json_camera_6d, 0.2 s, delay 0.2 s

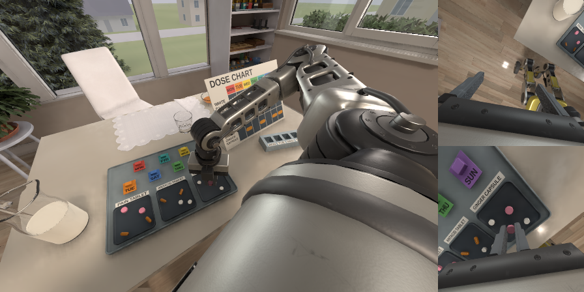R -28 118 488, 0 70 72, 100 6 -6, 17. L -360 238 -57, 0 70 72, 67 -53 52, 110. Base. Head -48 46. Camera 1232, 0 -70 -72
{"right": {"position": [-0.028, 0.118, 0.488], "rotation": [0.083, -0.713, 0.696, 0.997, 0.059, -0.059], "gripper": 0.017}, "left": {"position": [-0.360, 0.238, -0.057], "rotation": [-0.744, -0.480, 0.465, 0.668, -0.534, 0.518], "gripper": 0.110}, "base": [0.000, 0.000, 0.000], "head": [-0.839, 0.800]}

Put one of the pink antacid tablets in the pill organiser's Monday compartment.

{"right": {"position": [0.046, 0.064, 0.505], "rotation": [0.018, -0.715, 0.698, 1.000, 0.015, -0.009], "gripper": 0.014}, "left": {"position": [-0.360, 0.238, -0.057], "rotation": [-0.744, -0.480, 0.464, 0.668, -0.534, 0.519], "gripper": 0.110}, "base": [0.000, 0.000, 0.000], "head": [-0.839, 0.800]}
